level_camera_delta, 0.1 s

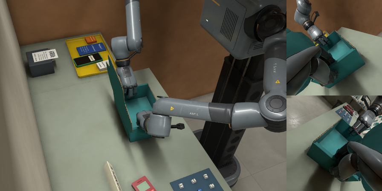R -16 930 959, -5 100 8, 38 10 -92, 4, tips 17 37 122, 25 58 123, 6 57 122, -14 43 56. L 62 919 739, -6 99 13, 32 14 -94, 3, tips 16 -40 120, 25 -60 123, 6 -60 123, -14 -43 57. Base. Camera 979, 4 70 71, 100 -5 0

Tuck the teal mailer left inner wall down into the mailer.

R500507501501500499497t503522491i499492498m500494498r500500500 L498518503491500496497t503485494i499509497m500507497r500501500 B500500500
